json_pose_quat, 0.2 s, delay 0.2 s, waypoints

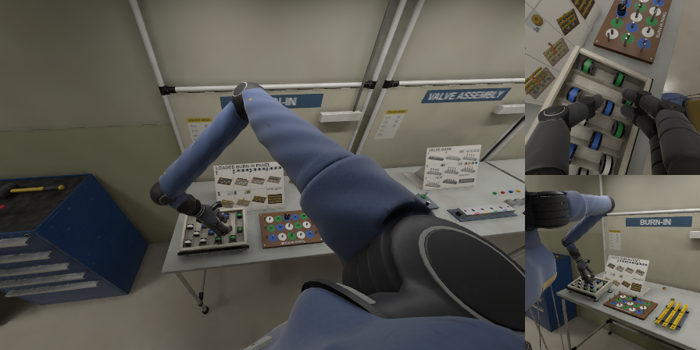R 650 -208 139, -7 -49 -87, -98 21 -4, 29, tips 0 -26 177, 15 25 178, -15 25 178. Base. Camera 128 -53 890, 62 -45 -64, -59 -81 0
{"arm": {"position": [0.650, -0.208, 0.139], "rotation": [0.187, 0.603, -0.755, 0.175], "gripper": 0.029, "thumb": [0.000, -0.026, 0.177], "index": [0.015, 0.025, 0.178], "middle": [-0.015, 0.025, 0.178]}, "base": [0.000, 0.000, 0.000]}

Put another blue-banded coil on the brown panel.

{"arm": {"position": [0.651, -0.204, 0.130], "rotation": [0.186, 0.604, -0.755, 0.175], "gripper": 0.028}}
